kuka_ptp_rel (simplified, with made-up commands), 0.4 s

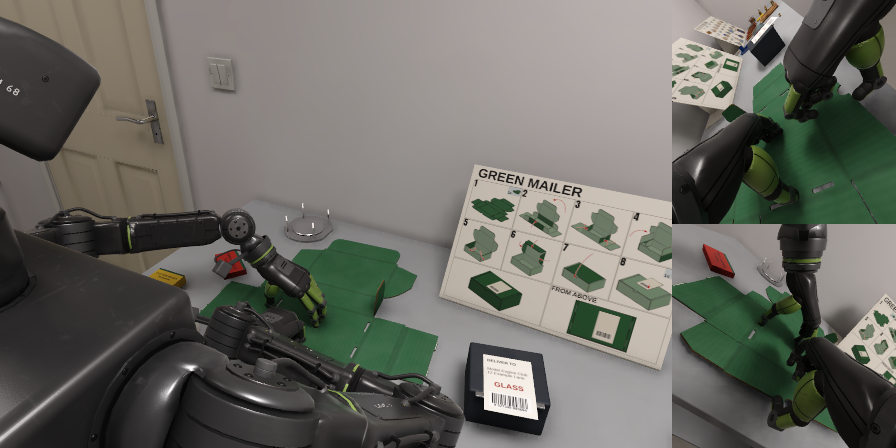R joints 47 17 -84 115 2 -97 83, 405 17 839, 18 1 -98, 98 4 18, 32, tips 17 13 109, 16 77 108, 6 44 75, -10 40 66, -21 39 60. L joints 62 30 -75 81 88 -55 -41, 504 49 835, 4 0 -100, -15 99 0, 88, tips 6 2 123, 17 -100 124, 1 -102 123, -13 -98 122, -28 -98 105. Torso joints 425. Base. Camera -121 -380 1488, 77 40 -50, 45 -89 -1

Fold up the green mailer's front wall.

R: PTP_REL {A1 1.09, A2 -0.27, A3 1.69, A4 1.26, A5 1.59, A6 -1.71, A7 -1.33}
R: GRIP(18.7)
R: SET_thumb({thumb_x -1.0, thumb_y 1.4, thumb_z -1.3})
L: GRIP(84.2)
SET_base({forward 0.3, left 0.1, turn_left 0.01})
